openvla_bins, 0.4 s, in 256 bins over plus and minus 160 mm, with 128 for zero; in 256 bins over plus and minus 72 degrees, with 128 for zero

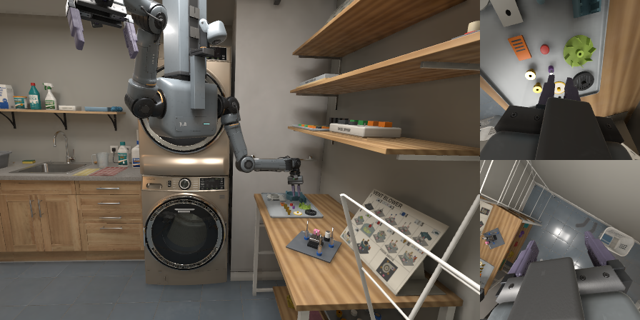R -281 -243 526, 27 95 -13, -72 11 -68, 94. L 373 227 1629, 10 99 12, 93 -5 -35, 23. Base. Camera 1515, 3 -98 -19

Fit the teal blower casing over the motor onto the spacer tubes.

128 128 128 128 128 128 255 116 118 222 131 91 131 61 128 128 128
